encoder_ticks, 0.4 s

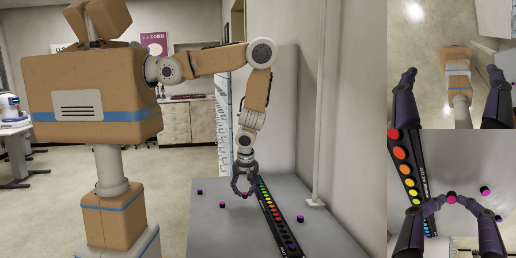R joints 2 103 -89 120 9 -14 -17, 93 -507 61, 20 5 -98, -26 97 0, 16, tips 0 -16 146, 0 16 146. L joints 120 -7 -112 73 -74 35 -101, 407 48 330, 0 0 -100, 0 -100 0, 126, tips 0 75 146, 0 -74 147. Torso joints 627. Base. Camera -816 -608 523, 93 29 -22, 29 -96 -6
2068,3214,1039,3413,2149,1885,1853,16,0,-16,146,0,16,146,3409,1972,774,2881,1204,2448,901,126,0,75,146,0,-74,147,627,0,0,2048

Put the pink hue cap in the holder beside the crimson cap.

1998,3192,856,3206,2413,2088,1845,1,0,-6,142,0,0,140,3409,1972,774,2881,1204,2448,901,126,0,75,146,0,-74,147,627,0,0,2048
